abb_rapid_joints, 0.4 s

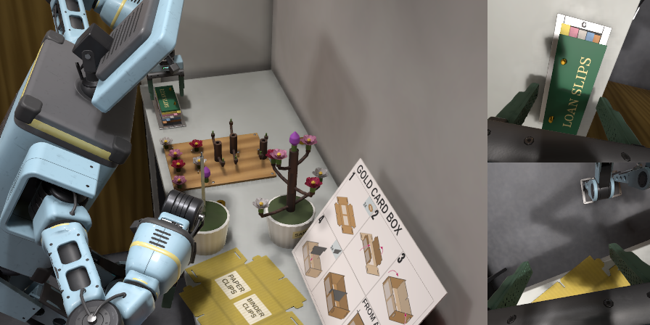R joints 93 74 -57 144 100 -103 70, 289 -296 79, -20 0 -98, 0 100 0, 110. L joints 71 124 -61 130 101 -60 111, 261 526 65, 1 1 -100, -98 -18 -1, 83. Torso joints 326. Base. Camera 390 -1347 1183, 5 80 -60, 100 -6 0
T_ROB_R: MoveAbsJ [92.6,73.9,-56.6,143.7,99.9,-103.2,69.6], vmax, fine, tool0;
T_ROB_R: g_MoveTo 110.0;
T_ROB_L: MoveAbsJ [70.7,124.3,-60.9,129.7,100.6,-60.4,110.7], vmax, fine, tool0;
T_ROB_L: g_MoveTo 82.9;
Set_torso [326.2];
Set_base [0.0,0.0,0.0];

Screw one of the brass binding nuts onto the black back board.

T_ROB_R: MoveAbsJ [92.6,73.8,-56.6,143.7,99.8,-103.3,69.7], vmax, fine, tool0;
T_ROB_L: MoveAbsJ [66.0,116.1,-45.1,127.3,102.1,-70.2,119.1], vmax, fine, tool0;
